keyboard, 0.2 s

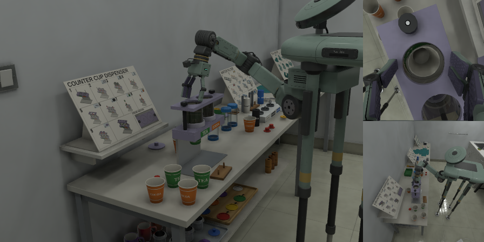R 33 356 1503, -25 95 -19, -61 -1 79, 84. Base. Camera 682, -1 29 96, 100 4 0

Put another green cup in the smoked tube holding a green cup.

> i1 e1 l1 x40
